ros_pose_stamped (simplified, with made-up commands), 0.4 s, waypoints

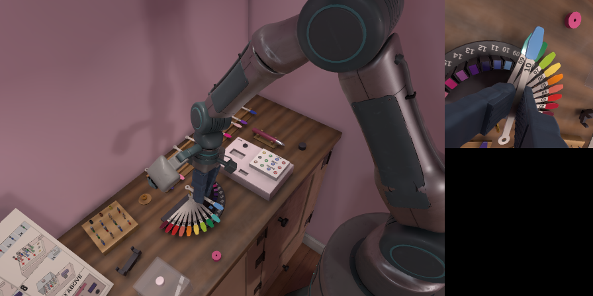R 500 136 81, -2 33 -94, -9 94 33, 7. Camera 112 413 768, 49 -48 -73, -74 -67 -6
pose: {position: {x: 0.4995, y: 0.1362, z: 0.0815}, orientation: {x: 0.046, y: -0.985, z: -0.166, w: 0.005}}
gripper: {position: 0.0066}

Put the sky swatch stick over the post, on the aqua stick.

pose: {position: {x: 0.5001, y: 0.1332, z: 0.0792}, orientation: {x: 0.045, y: -0.984, z: -0.174, w: 0.009}}
gripper: {position: 0.0043}
